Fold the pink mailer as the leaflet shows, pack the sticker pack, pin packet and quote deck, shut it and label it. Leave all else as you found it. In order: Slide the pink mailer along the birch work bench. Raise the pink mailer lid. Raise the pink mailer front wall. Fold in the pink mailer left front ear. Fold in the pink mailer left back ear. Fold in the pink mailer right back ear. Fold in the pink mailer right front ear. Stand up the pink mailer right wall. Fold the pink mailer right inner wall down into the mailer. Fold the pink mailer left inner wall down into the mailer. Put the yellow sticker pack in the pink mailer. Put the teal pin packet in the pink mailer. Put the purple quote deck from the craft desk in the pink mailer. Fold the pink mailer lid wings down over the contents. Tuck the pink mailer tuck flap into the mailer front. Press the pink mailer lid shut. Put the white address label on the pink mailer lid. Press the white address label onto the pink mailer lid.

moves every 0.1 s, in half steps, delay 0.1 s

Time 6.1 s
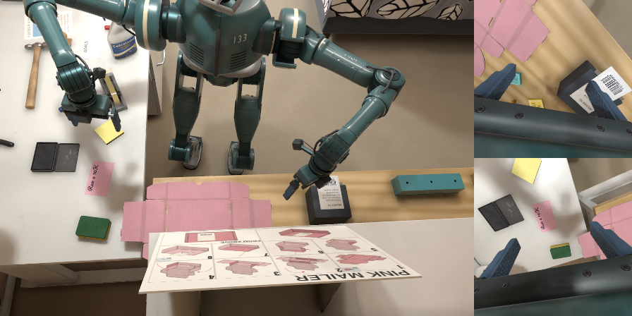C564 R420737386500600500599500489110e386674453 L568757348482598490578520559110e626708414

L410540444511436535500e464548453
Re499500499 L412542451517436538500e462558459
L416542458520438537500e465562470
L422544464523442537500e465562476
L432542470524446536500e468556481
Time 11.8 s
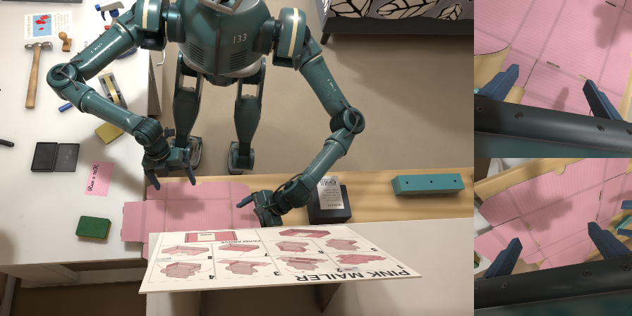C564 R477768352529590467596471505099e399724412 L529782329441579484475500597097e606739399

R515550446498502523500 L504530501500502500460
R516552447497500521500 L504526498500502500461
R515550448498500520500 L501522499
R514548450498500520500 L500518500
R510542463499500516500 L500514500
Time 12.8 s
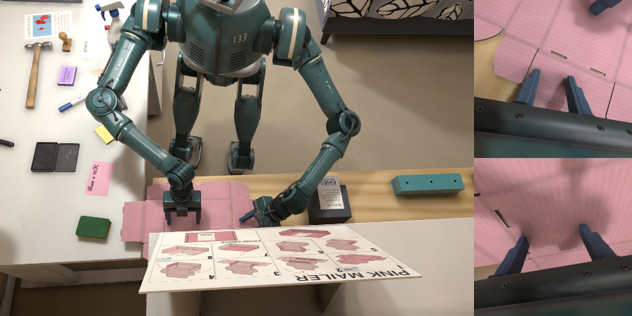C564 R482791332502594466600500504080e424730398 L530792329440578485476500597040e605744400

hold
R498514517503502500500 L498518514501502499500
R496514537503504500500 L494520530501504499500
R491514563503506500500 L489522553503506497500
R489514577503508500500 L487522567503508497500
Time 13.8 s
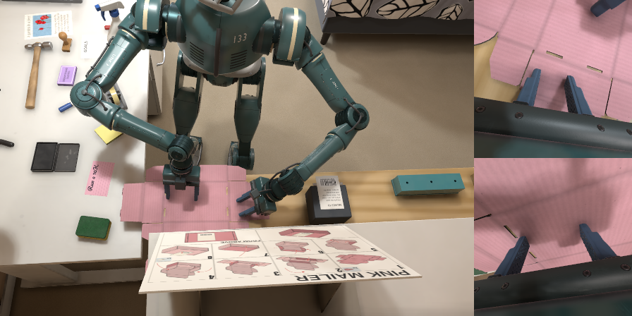C564 R480791354499593464600500496080e412730404 L527792346438578488483501599039e613744406

R498514517506502500500 L497524519504504498500
hold
hold
hold
R501514520503506500500 L498522514504508496500
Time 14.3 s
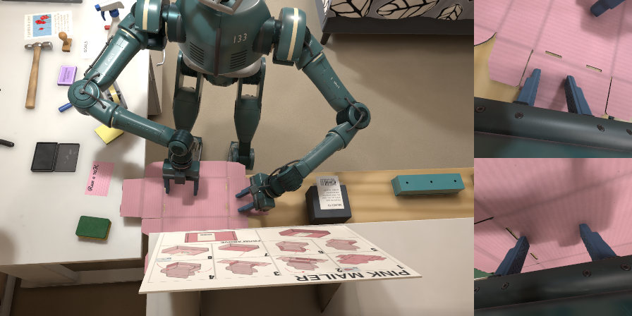C564 R479791357498593465600500494080e411730405 L527792349438578490484501599039e614744407

R503514532503512500500 L497522519503514497500
R503514538506514500500 L497522519501516496500
R503514538506514500500 L496522516501514496500
R503514527 L498522511503510497500
L499522510
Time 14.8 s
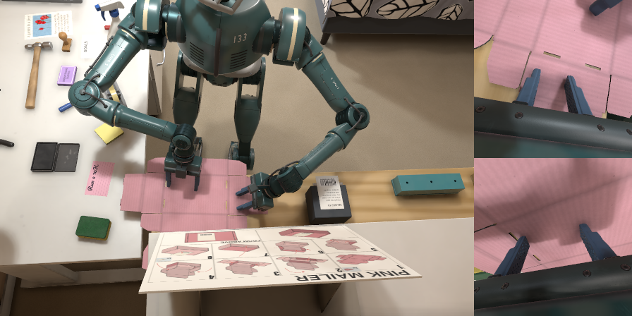C564 R479791363495593464599500485080e411731405 L526792351437578495493501600039e613744407

hold
R500514508
R500512508 L500518508
R500498508 L500494508
R502482510 L503468503501500496461
R502468515501498499500 L513448471500494500500
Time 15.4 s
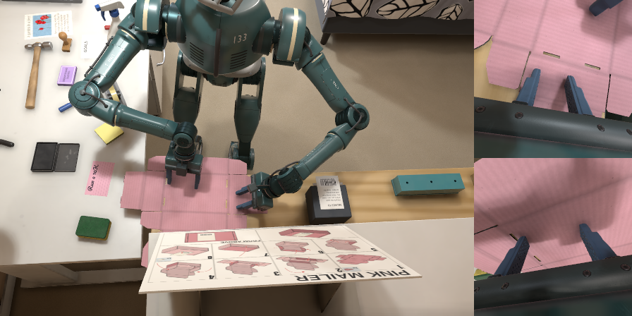C564 R480791364494594466599500484080e411731405 L526792352438578498495499600040e613744407

R503466530500494500500 L529452442499488504500
R503482544500490500500 L538466423499484507500
R508498553500488500500 L538478415498484509500
R508506556500488500500 L525490411498488511500
R505506551500490500500 L513500409498492511500
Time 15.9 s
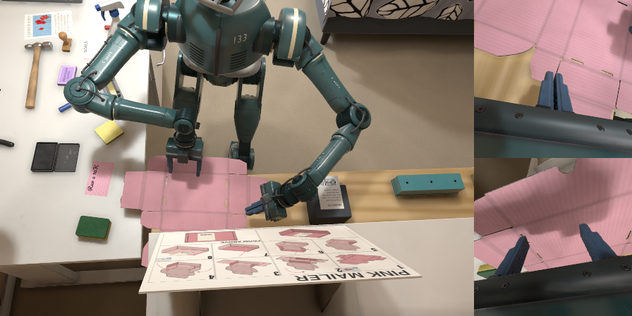C564 R481785374497594466600500491080e409728406 L533781336435575490484500599000e612740404

R503506541503492500500 L504506422498496509500
R504504531503492500500 L498506441496498507500
R504502517500496500500 L497506468
hold
hold
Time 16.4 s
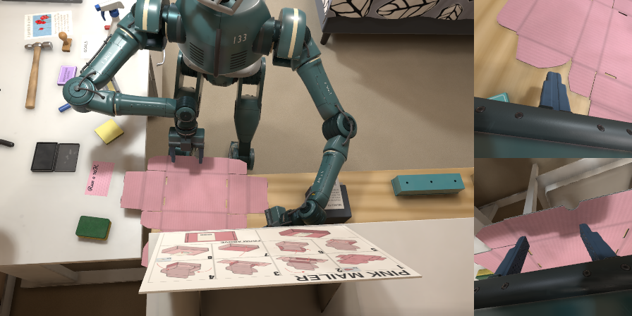C564 R482786383500594466600500498080e408729407 L535782318429570487481499598000e600742396

hold
hold
hold
R499516501
R499532501500498500500
R499534501 L500500500
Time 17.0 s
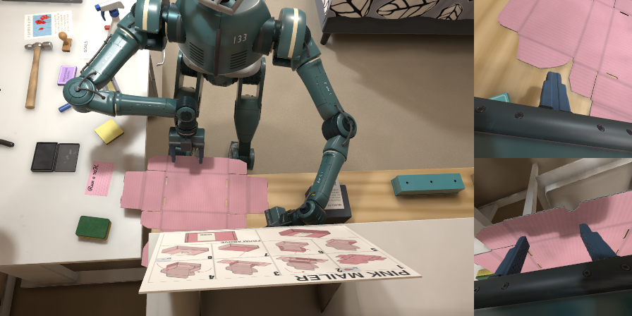C564 R482787384500594466600500498080e408730407 L535782318430570486481500598000e601742396

R499526499 L499502501
R500524497 L493518502500500503500
R500524497 L483534501499500504500
R501516499 L473538500499502507500
R500506500 L465532500498504511500
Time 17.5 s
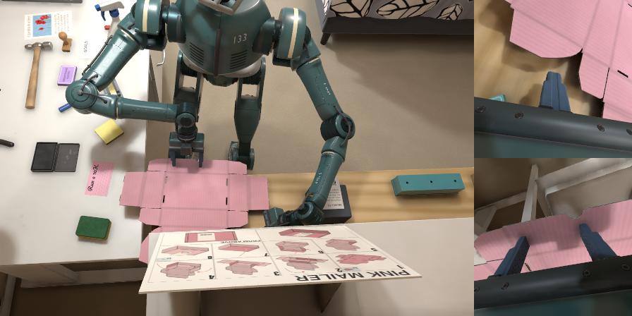C564 R482795383500594466600500499080e408734407 L533786319428568486481500598000e599744396

L453520498496506516500
R499500501 L445508495497508519500
R499488501 L445502495498508517500
R500474503 L452502496499508516500
R501464499497500500500 L470502497499506510500
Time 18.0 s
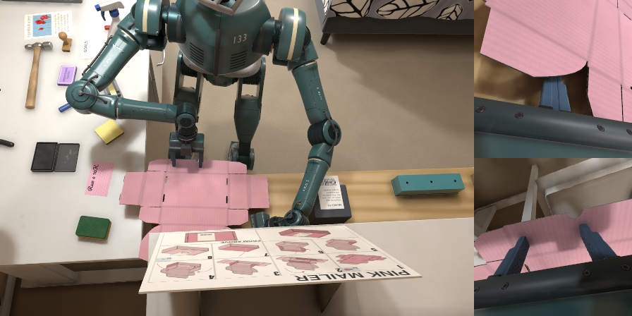C564 R482794384500594466600499499080e408733408 L520791318419557489487499599000e590750394

R500458492492500500500
R503456464477500501500
R509458435465500500500
R509470413456500500500
R509480408453500501500
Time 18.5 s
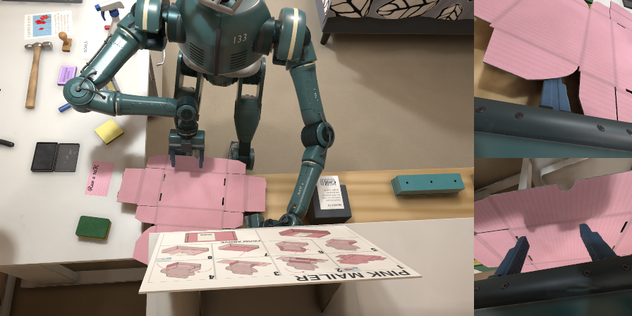C564 R483783376500587451600500499080e408728406 L516791318416553491489499599000e586751393

R507496422462500500500
R505512445476500500500
R501526463486500501500
R500532476493500499500
R501534490
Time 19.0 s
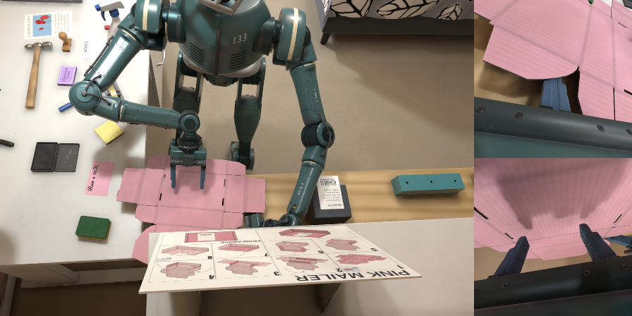C564 R484784357499569428600500499080e411731404 L516791318416553491489499599000e586751393

R501532499
R500532500
R500534503
R500528503
hold
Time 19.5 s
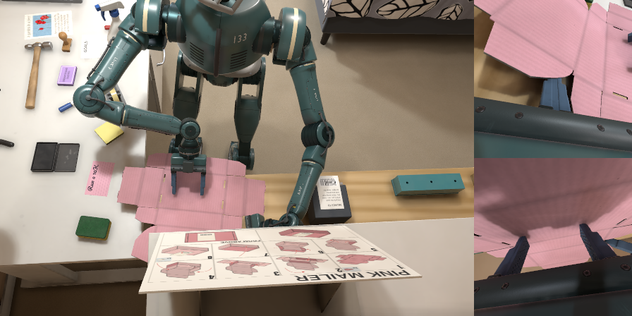C564 R485790355499567426600499499080e413735405 L516791318416553491489499599000e586751393

R496526504
hold
L497498497499500501500
L483494492499506504500
L468486487500514506500
